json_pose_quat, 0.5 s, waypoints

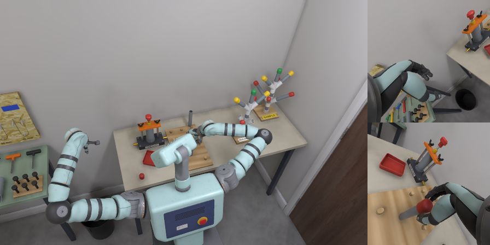R 480 -194 151, 1 2 -100, 88 48 1, 40, tips 12 13 104, 20 66 105, 5 66 105. L 419 382 362, 0 0 -100, -100 0 0, 40, tips 12 -13 105, 20 -66 106, 5 -65 105. Base. Camera -509 231 1417, 65 -24 -72, -31 -95 3
{"right": {"position": [0.480, -0.194, 0.151], "rotation": [0.001, -0.509, -0.861, -0.008], "gripper": 0.040, "thumb": [0.012, 0.013, 0.104], "index": [0.020, 0.066, 0.105], "middle": [0.005, 0.066, 0.105]}, "left": {"position": [0.419, 0.382, 0.362], "rotation": [0.000, 0.707, -0.707, -0.002], "gripper": 0.040, "thumb": [0.012, -0.013, 0.105], "index": [0.020, -0.066, 0.106], "middle": [0.005, -0.065, 0.105]}, "base": [0.000, 0.000, 0.000]}

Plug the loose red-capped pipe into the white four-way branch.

{"right": {"position": [0.479, -0.193, 0.155], "rotation": [-0.002, -0.509, -0.861, 0.001], "gripper": 0.033, "thumb": [0.013, 0.019, 0.104], "index": [0.020, 0.062, 0.105], "middle": [0.005, 0.063, 0.105]}, "left": {"gripper": 0.041}}
